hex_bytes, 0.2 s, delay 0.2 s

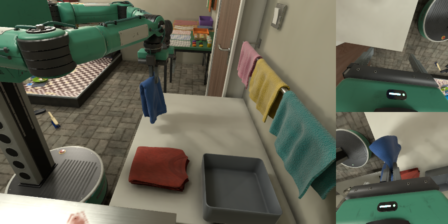R -47 343 758, 3 100 0, 98 -3 -21, 7. L -18 399 1015, 0 100 0, -99 0 10, 105. Base. Camera 571, 1 55 84, 100 -3 0

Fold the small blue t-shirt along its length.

7C881D7EA7FF7F9904F058008008008008008000C7800800800
